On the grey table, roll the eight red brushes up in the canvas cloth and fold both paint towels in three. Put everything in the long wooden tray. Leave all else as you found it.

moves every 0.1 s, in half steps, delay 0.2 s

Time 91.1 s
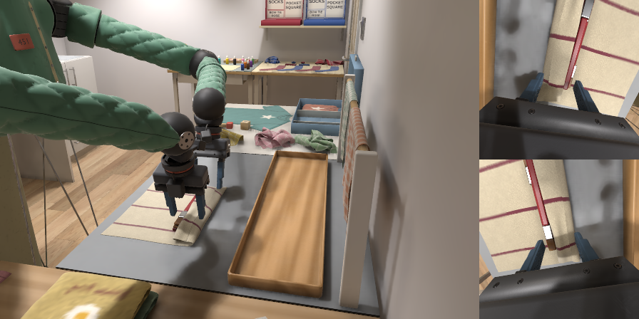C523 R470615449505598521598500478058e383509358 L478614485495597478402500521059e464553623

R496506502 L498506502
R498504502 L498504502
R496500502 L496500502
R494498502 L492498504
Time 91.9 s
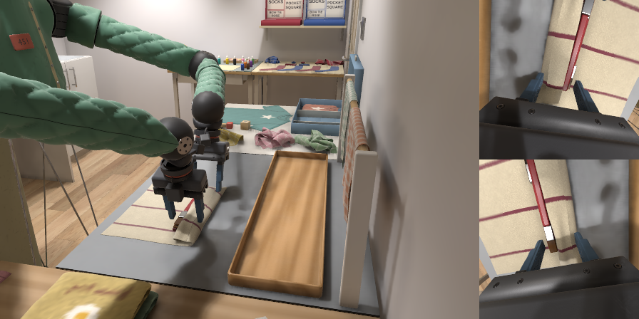C523 R468616450504597522598500478058e383510358 L477616486495597478402500521059e464554623

R492494504 L492496504
R492494504 L492494504
R492494504 L492494502
R492494502 L492494502
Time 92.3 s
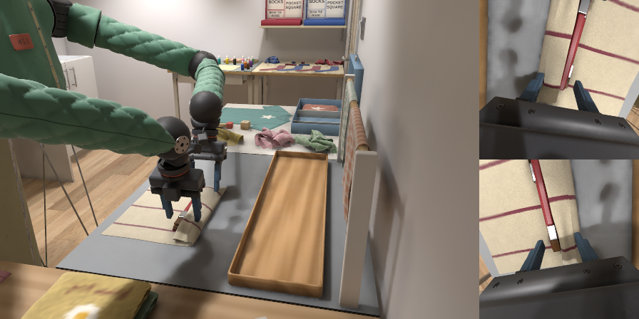C523 R467616450504597522598500478058e382510358 L475616486495597478402500521059e464554624

R492494502 L492494502
R490494504 L490494504
R490494504 L490496504
R490494504 L490496504
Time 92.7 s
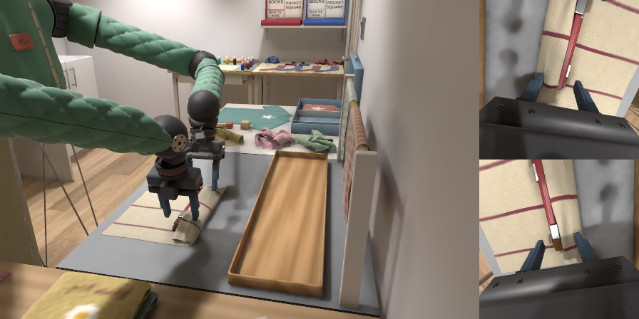C523 R466616450505597522598500478058e381510357 L474616486495597478402500521059e464554624

R490496504 L490496504
R492496504 L492496504
hold
hold
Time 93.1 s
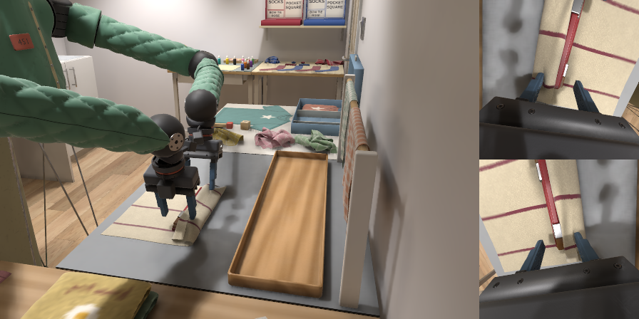C523 R464615450505597522598500478058e380510357 L472615486495597478402500521059e464554625

L498496502
hold
hold
hold
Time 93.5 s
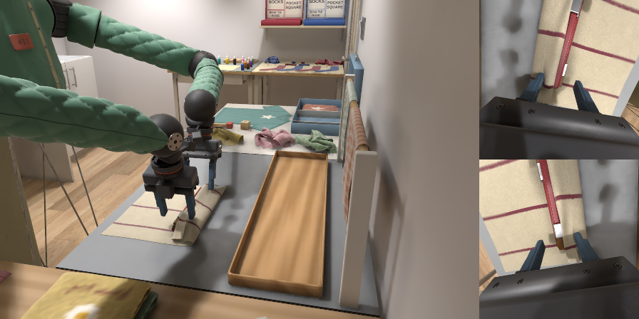C523 R464615451504597522598500478058e380510357 L472615487495597478402500521059e464554625

hold
R496496502
R494496504 L494498502
R492498504 L492496502
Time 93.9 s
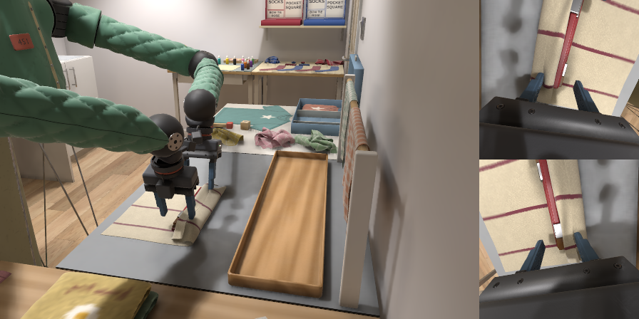C523 R464615451504597522598500478058e380510357 L472615487495597478402500521059e464554625

R490498504 L490496504
R488496504 L488496504
R486496504 L486498504
R484496504e504500502 L486498504
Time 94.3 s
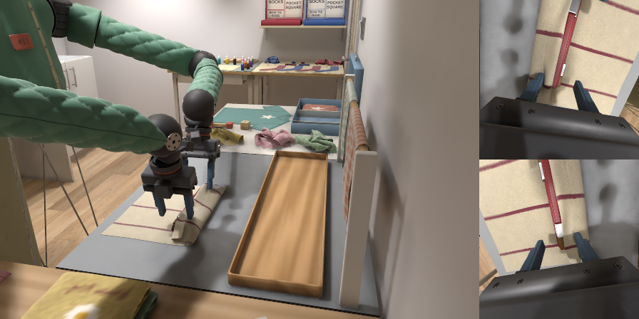C523 R462615451504597522598500478058e379510356 L470615487495597478402500521059e463555625

R484498504e506496502 L486498506
R488496504e506500502 L486496506e502498496
R488498504e504506502 L488498504
R492496504 L492494502
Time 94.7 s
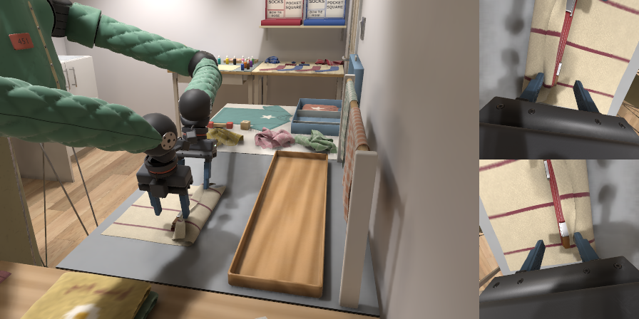C523 R460615451505597522598500478058e378509356 L468616488495597478402500521059e463555626

R492498504
L496496504
hold
hold
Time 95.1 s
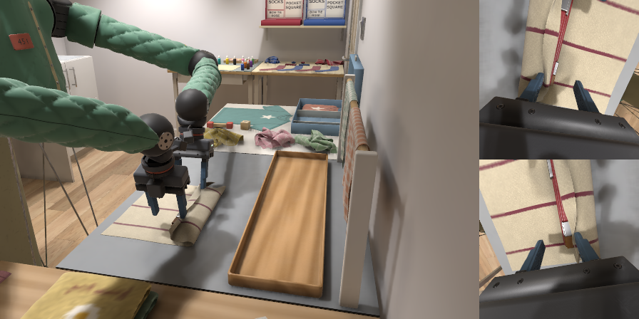C523 R459615452504597522598500478058e377509356 L467615488495597478402500521059e463554626

R498498502
hold
hold
hold
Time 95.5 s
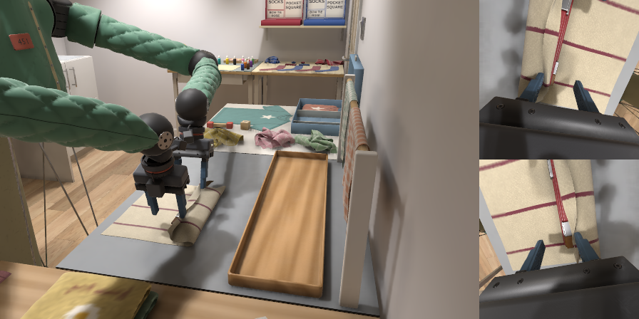C523 R459615452504597522598500478058e377509356 L467615488495597478402500521059e463554626

hold
hold
hold
hold
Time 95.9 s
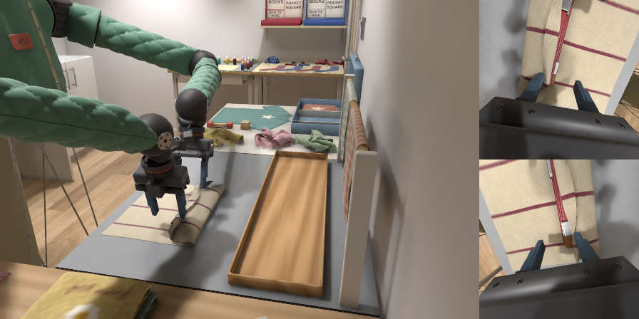C523 R459615452504597522598500478058e377509356 L467615488495597478402500521059e463554626

hold
hold
hold
hold
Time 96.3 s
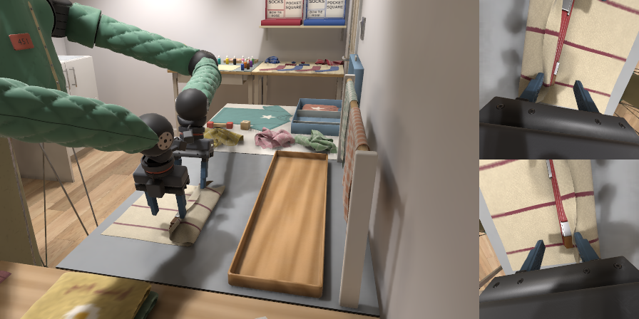C523 R459615452504597522598500478058e377509356 L467615488495597478402500521059e463554626

hold
hold
hold
hold
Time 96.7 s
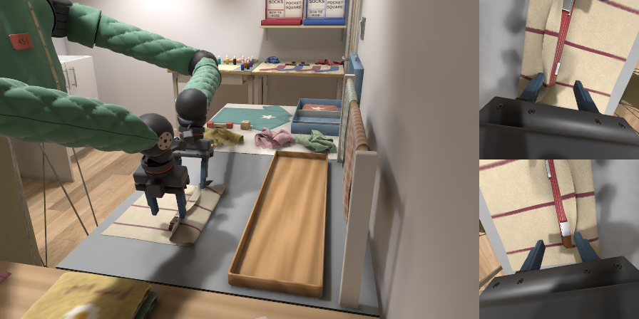C523 R459615452504597522598500478058e377509356 L467615488495597478402500521059e463554626

hold
R496496502 L496498502
R494496504 L494498502
R492496504 L492498504
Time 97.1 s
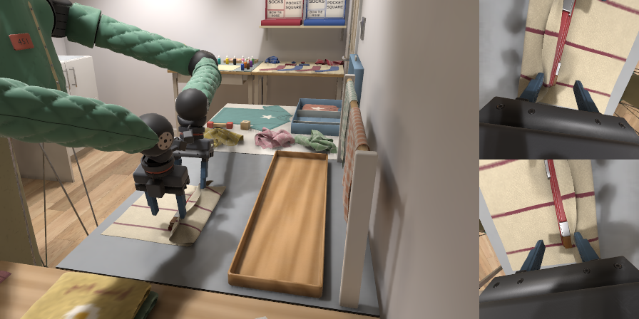C523 R459615452504597522598500478058e377509356 L467615488495597478402500521059e463554626

R490496504 L490496504
R486498504 L486496504
R484498506 L484496504
R486496504 L484498504
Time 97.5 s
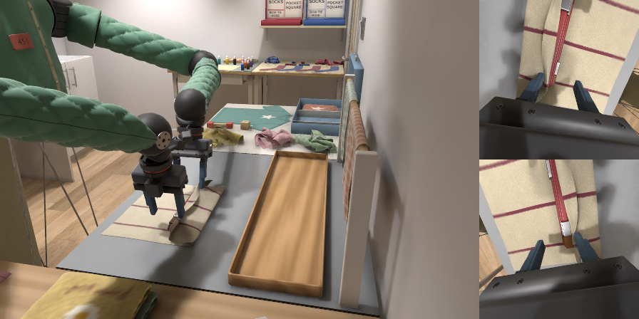C523 R457615452504597522598500478058e376509355 L465615488495597478402500521059e463554626

R488496504 L486498506
R486498504 L488498506
R484498506 L488498504
R484500506 L484500504
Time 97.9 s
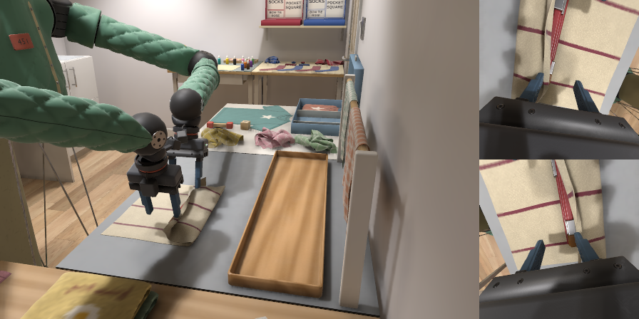C523 R454615453505597522598500478058e375510355 L462615489495597478402500521059e463555627

R486500504 L484500504
R486502504 L486502506
R488500504 L488502504
R490500504 L490500504
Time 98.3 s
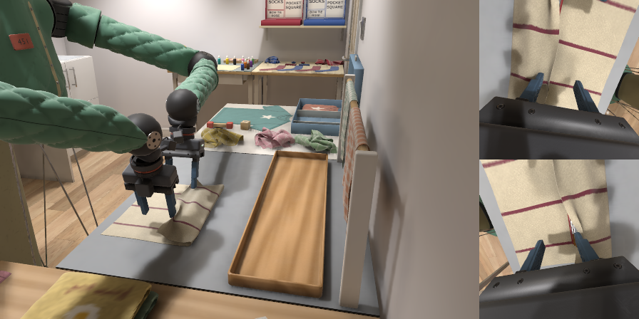C523 R452616453504597522598500478058e373510354 L460616489495597478402500521059e462556628

R492500504 L492500502
hold
L496498502
R498496502
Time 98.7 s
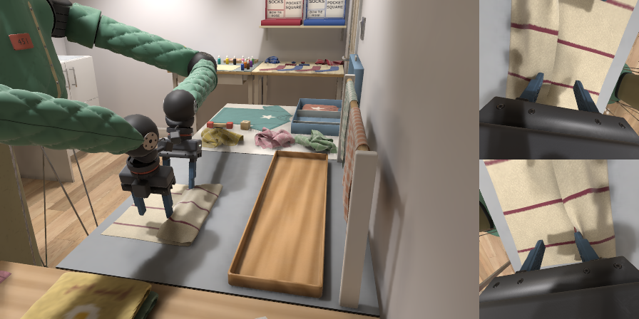C523 R450616454505597522598500478058e373511354 L458616489495597478402500521059e462556628

hold
hold
hold
hold
